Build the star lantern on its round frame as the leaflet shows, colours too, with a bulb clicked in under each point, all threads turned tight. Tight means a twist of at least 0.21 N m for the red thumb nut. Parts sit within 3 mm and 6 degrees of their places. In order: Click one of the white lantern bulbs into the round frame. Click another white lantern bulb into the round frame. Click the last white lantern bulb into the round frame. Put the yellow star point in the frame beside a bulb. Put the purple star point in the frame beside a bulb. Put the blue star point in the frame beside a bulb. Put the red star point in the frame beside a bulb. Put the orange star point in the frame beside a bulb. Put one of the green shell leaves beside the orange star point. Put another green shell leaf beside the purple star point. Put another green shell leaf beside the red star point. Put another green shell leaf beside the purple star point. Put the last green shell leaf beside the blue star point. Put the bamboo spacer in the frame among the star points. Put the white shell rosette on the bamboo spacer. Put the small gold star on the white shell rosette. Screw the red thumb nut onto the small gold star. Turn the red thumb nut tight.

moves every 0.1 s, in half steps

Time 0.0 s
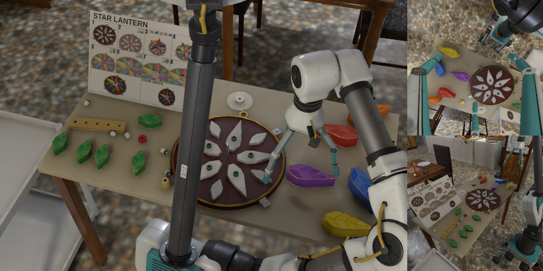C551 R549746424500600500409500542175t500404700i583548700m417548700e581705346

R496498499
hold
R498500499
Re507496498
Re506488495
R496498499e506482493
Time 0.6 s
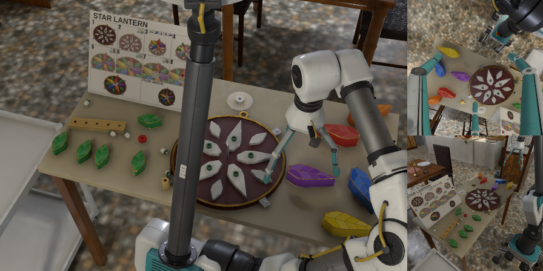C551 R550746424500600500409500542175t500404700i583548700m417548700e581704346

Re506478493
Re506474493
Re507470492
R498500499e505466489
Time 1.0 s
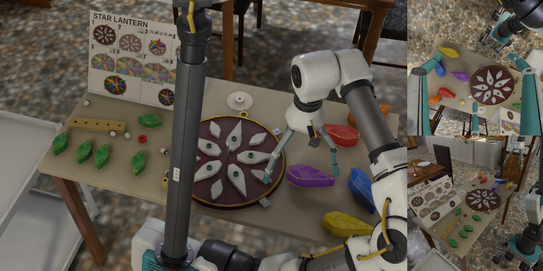C551 R549746424500600500409500542175t500404700i583548700m417548700e581700344

Re505462489
Re505458489
Re505456489
Re505454491
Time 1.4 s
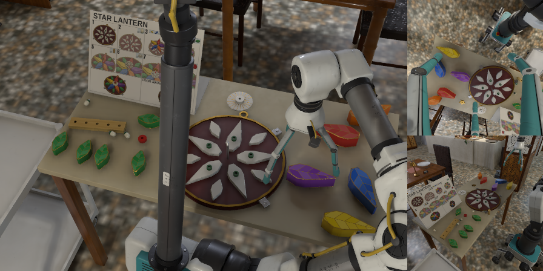C551 R549746424500600500409500542175t500404700i583548700m417548700e581692342

Re505454491
Re505454491
Re504454493
Re504454493
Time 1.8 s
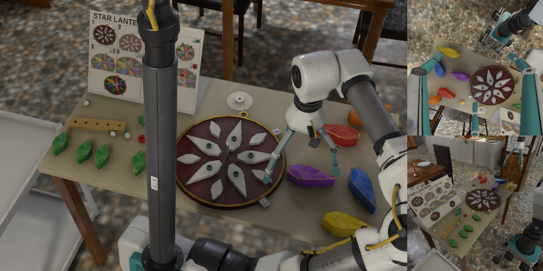C551 R549746424500600500409500542175t500404700i583548700m417548700e581684341

R496498499e504454495
Re506456495
Re505456497
Re507456498
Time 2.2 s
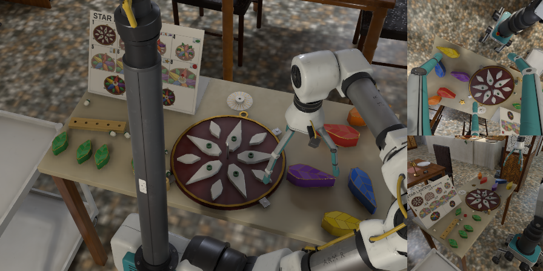C551 R549746424500600500409500542175t500404700i583548700m417548700e580676340

Re507456498
R496496499e506458500
Re506464500
Re506472500
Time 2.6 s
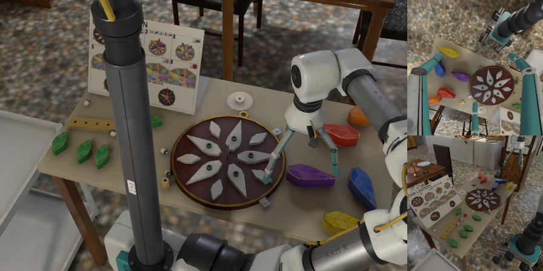C551 R549746424500600500409500542175t500404700i583548700m417548700e581668340

Re506478500
R498496499
Re505488497
hold
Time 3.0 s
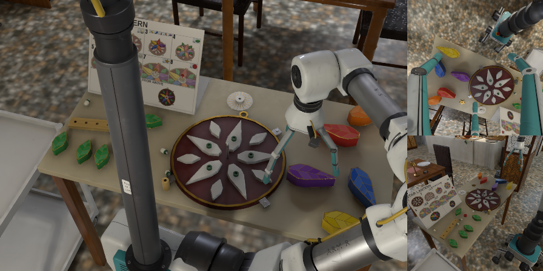C551 R549746424500600500409500542175t500404700i583548700m417548700e581665341

hold
hold
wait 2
R499496498
R504494493
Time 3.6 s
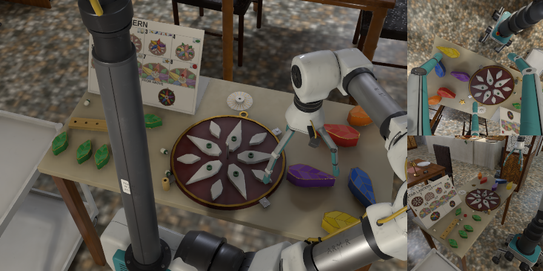C551 R549746424500600500409500542175t500404700i583548700m417548700e581664341

R516494488502502501500
R529494481504502501500e517514465
R541494475504502501500e521518452
R552494467506502502500e524526440
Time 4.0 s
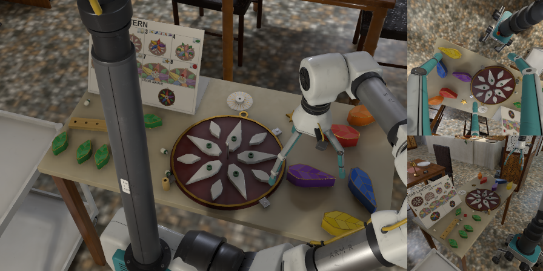C551 R554745422499600501410498543175t500404700i583548700m417548700e583665336

R560496462506502502500e529536431
R566500455507504504500e532548422
R570508448507502504500e535560417
R569516444508500507500e537572413
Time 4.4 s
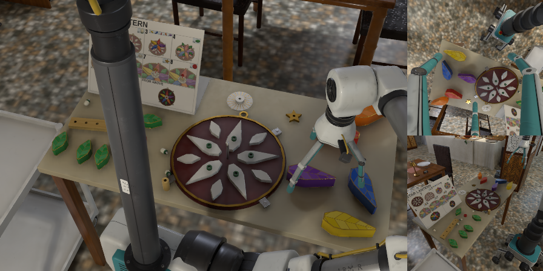C551 R563745416497600505410495544175t500404700i583548700m417548700e587672324

R566524440508498509500e539584412
R560534441509494511500e540598414
R551546442509490513500e543612421
R538558449508484515500e544624432
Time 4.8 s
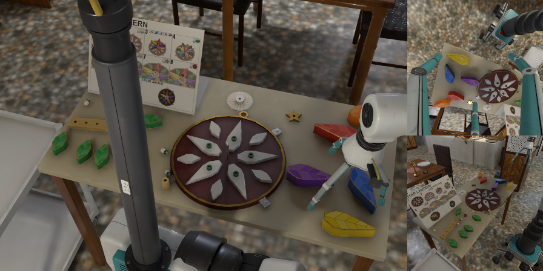C551 R574750407491599510410488542175t500404700i583548700m417548700e594687310

R525568457509480517500e543636446
R509576469509474517500
R491582483509468517500
R471586498510462516500e542656506
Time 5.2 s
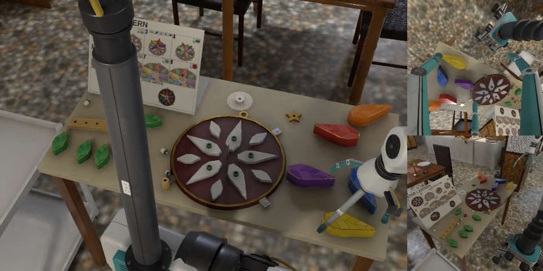C551 R577763400478596515407475528175t500404700i583548700m417548700e601709302

R454586513510456516500e540656527
R438582527512448514500e537656551
R423576540513442512500e531644576
R412566551514438508500e525626591
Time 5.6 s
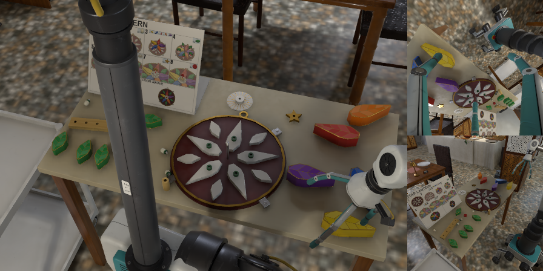C551 R568777402466593513406465500175t500404700i583548700m417548700e607736309

R400558555514434502500e520604608
R393548558515430498500e513584623
R387538556516428494500e508566632
R388530554516428490500e503548637
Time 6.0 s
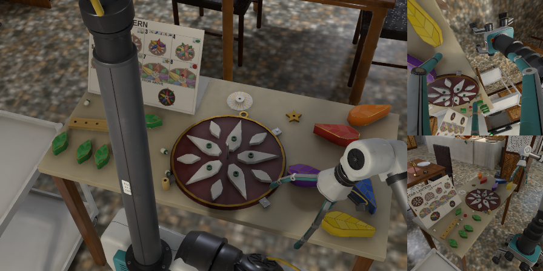C551 R552787411461592506414466461175t500404700i583548700m417548700e610752330

R391522549514428488500e495530641
R396516542515428484500e487514640
R402512535514430481500e482500635
R409510531515434477500e478488629
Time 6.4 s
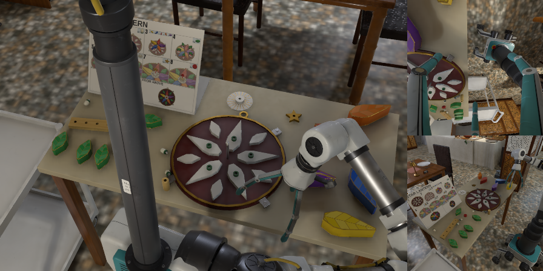C551 R535790419468595499435477427175t500404700i583548700m417548700e608756356

R421506526513438477500e474476620
R431504521512442474500e471470610
R441502516511448476500e469464595
R450502512509454476500e470462585
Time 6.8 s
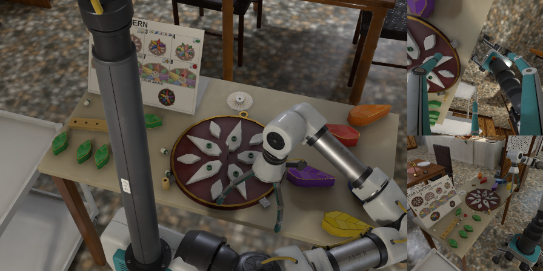C551 R524792423482598497462490408175t500404700i583548700m417548700e603752376

R457502510509460478500e472462571
R466500509506464479500e473466563
R473500506505470483500e477470547
R480498504504476487500e484476533
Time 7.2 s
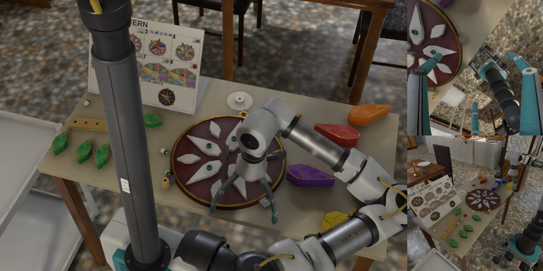C551 R519793425495600498482498402175t500404700i583548700m417548700e598746389

R487498502503484490500e490482520
R491498502
R494498500503496497500
hold
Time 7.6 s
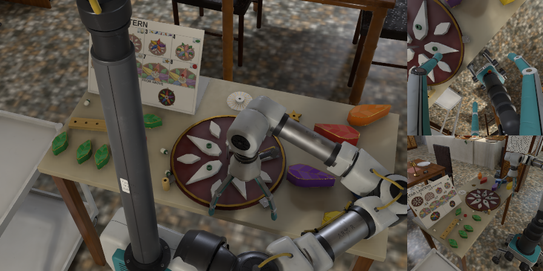C551 R518793425500600500489499401175t500404700i583548700m417548700e597744392

hold
hold
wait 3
R494496498
hold
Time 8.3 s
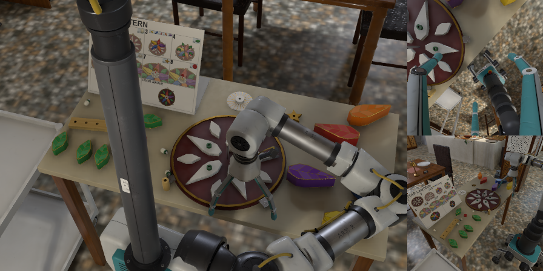C551 R518793425500600500489500401175t500404700i583548700m417548700e597743392

hold
hold
hold
B500501502
B502506510
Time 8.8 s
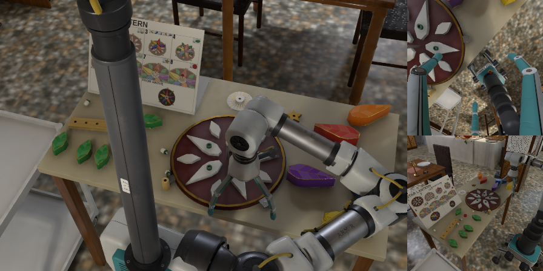C551 R517792425500600500490500401175t500404700i583548700m417548700e596743393

B504514524
B507524539
B509532552
R489498503499500498500 B510539563
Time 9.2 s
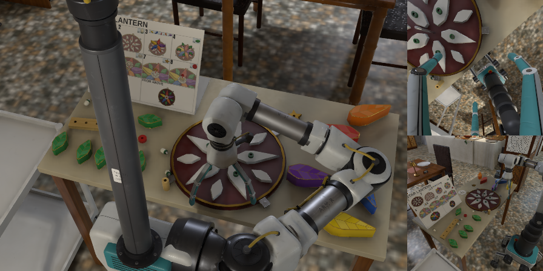C551 R500793438499600500502500400175t500404700i583548700m417548700e584743413

B511543571
B511545575
B511545576
B511543573
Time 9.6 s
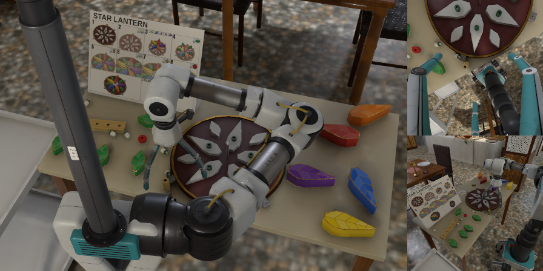C551 R464793455500600500523500403175t500404700i583548700m417548700e552743448

B510538567
B509533557
B507526544
B505517530
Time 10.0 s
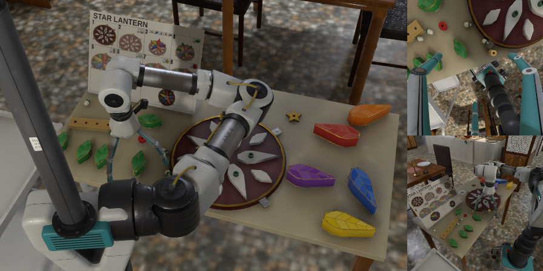C551 R440792462500600500537500407175t500404700i583548700m417548700e525743469

B502508515
hold
hold
hold
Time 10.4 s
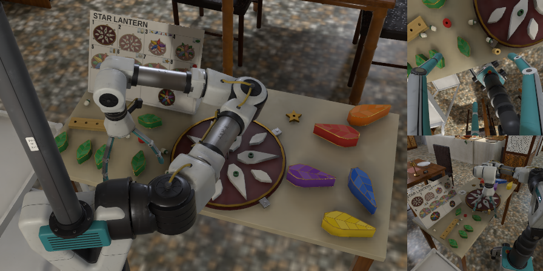C551 R436792462500600500539500408175t500404700i583548700m417548700e521743472

hold
hold
hold
hold
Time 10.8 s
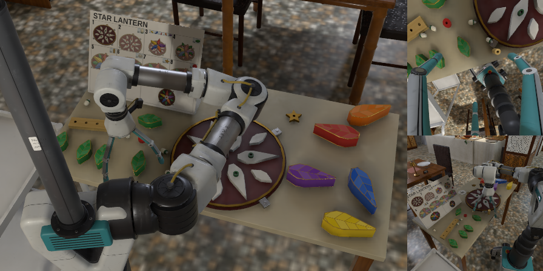C551 R436793462500600500539500408175t500404700i583548700m417548700e520743472

hold
hold
R485502516505506497500t500502500i499499500m501499500e496476505
R470506537510512495500t500507500i494497500m506497500e486448512
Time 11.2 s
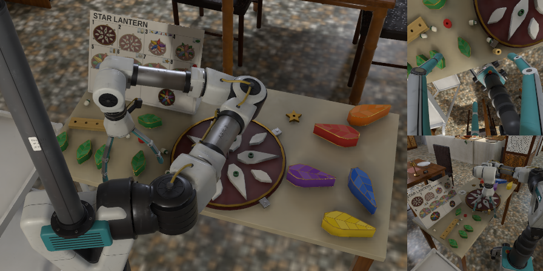C551 R435793463501600501538501407175t500405700i582547700m418547700e520743472

R457510560517518493500t500512500i490494500m510494500e467434519
R449514572519522493500t500511500i490494500m510495500e454448522
R444516581521524492500t500511500i491495500m509495500
R441518587523526492500t500511500i490495500m509495500e432468525
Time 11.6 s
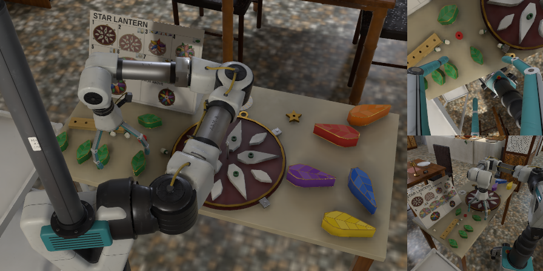C551 R429795474505599509528507404149t500419700i570540700m430541700e512734476

R437518590525526493500t500511500i491495500m509494500e432462524
R437518590527526494500t500511500i491494500m509494500e429464520
R439518590528526496500t500511500i491494500m509494500e428476518
R439518590528526496500t500511500i490494500m510495500
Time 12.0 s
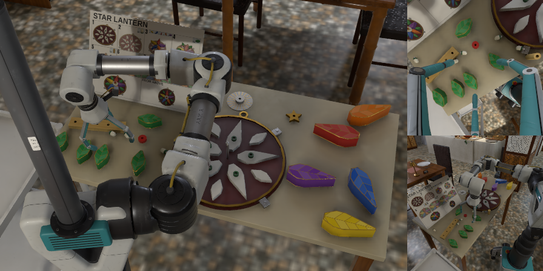C551 R418799493513596523512522403116t500437700i556532700m443532700e499728481

R439518592528526498500t500511500i490495500m510495500
R437518592528526498500t500511500i490495500m510495500
R437520590530526498500t500511500i490494500m510494500
R437520590530524498500t500512500i490494500m510494500
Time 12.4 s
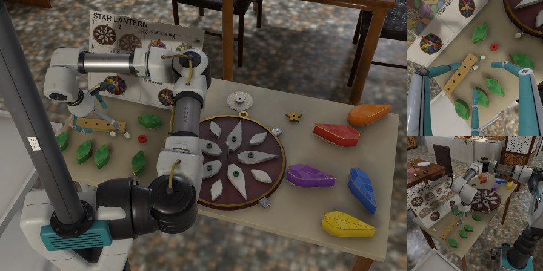C551 R409802509519592535498536407086t500452700i543525700m456525700e485728483

R437520590529524500500t500512500i490494500m510494500
R437520590529524500500t500512500i490494500m510494500
R437520590531524501500t500512500i489494500m510494500
R437520590531522501500t500513500i489494500m511494500
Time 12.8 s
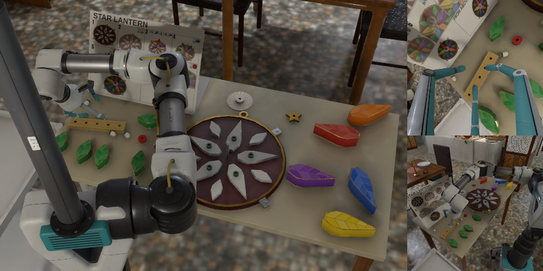C551 R399805525525585546486551415055t500468700i530517700m469518700e470729483

R439520592532522503500t500513500i489494500m511494500
R439520590532520503500t500506500i489494500m511494500
R440520588532520505500t500506500i495497500m505497500
R444520581530518505500i495497500m505497500
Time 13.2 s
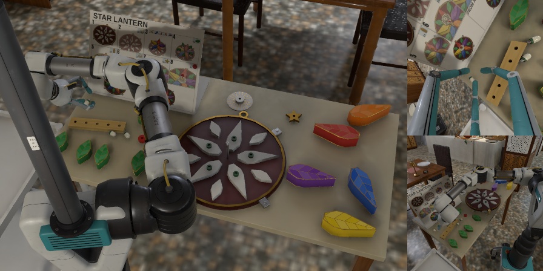C551 R390808541530577557475564427031t500479700i519511700m480511700e455733482

R451524571526514504500t500506498i494496498m506496498
R462532557522512504500t500512496i485491495m515491495
R471544539516508503500t500499500i501500500m501500500
R482548524i505503502m496503502
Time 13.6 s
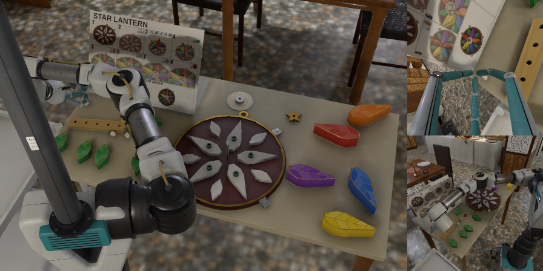C551 R384814551533570563469571437016t500485698i512507698m488507698e443738478

R491538510
R497520503504500501500
R498506499m499500500
hold
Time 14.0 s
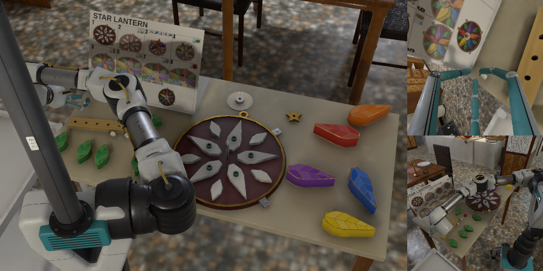C551 R383818553533569564468572438025t500481699i516509699m484509699e440741477

hold
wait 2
R501518498
R501536496
R501550496
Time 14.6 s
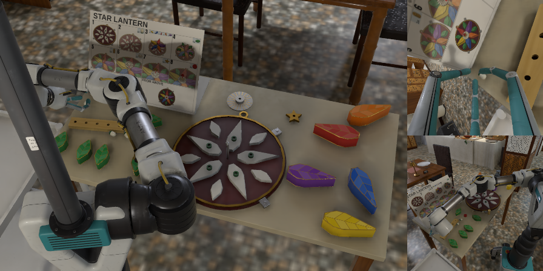C551 R383820553533569564468572438025t500481699i516509699m484509699e440743477

R501544498
R501528498
R501512498500500500500
hold
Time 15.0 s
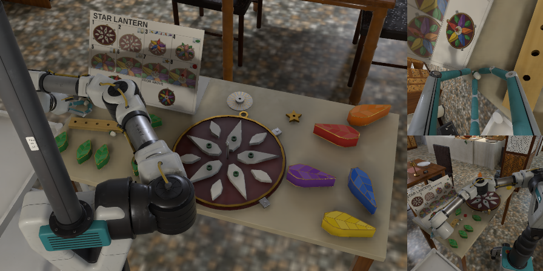C551 R383826552533569564468572438024t500481699i516508699m484508699e439746476

Rt500502500i498500500m502500500
Rt500504501i496500501m504500501
Rt500504501i496500501m504500501
Rt500505500i496500501m504500501
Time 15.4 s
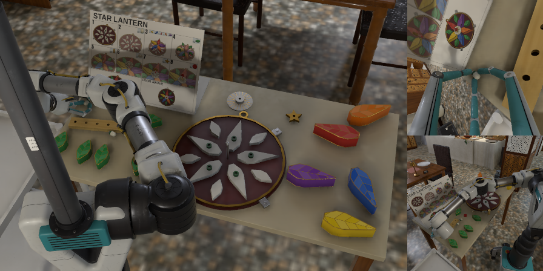C551 R383826552533569564468572438017t500485700i513506699m486506699e439746476

Rt500507499i499502500m500502500
Rt500502499i497501499m502501499
Rt500505498i492497497m508497497
Rt500505498i491496497m510496497
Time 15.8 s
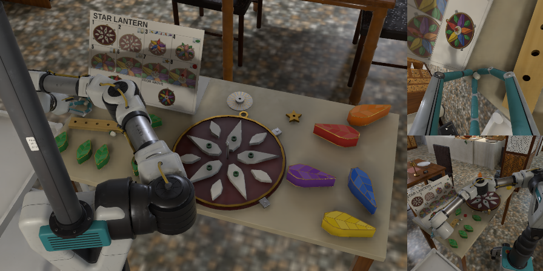C551 R383826552533569564468572438014t500487699i512505699m487506699e439746476

Rm509497498
Ri492498498
hold
hold
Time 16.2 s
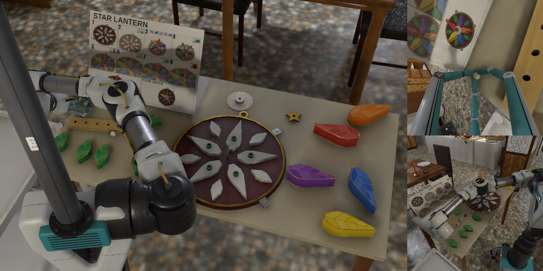C551 R383826552533569564468572438013t500487699i512505699m488505699e439746476

R501474498
R504450495498500501500
R524426489496502507500
R549422477491504516500i491498497
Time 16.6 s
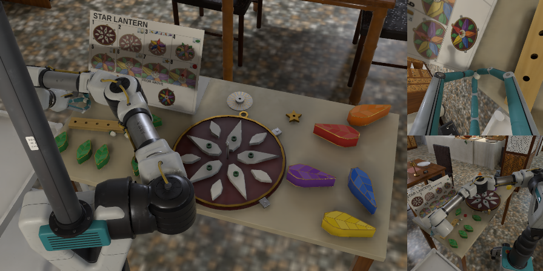C551 R384821552532570563468571438011t500490699i512505699m488505699e442743477

R589440462483508528500t500501500
R622462449476512539500
R646478439470514545500i492499498m509498497
R653486435467516548500
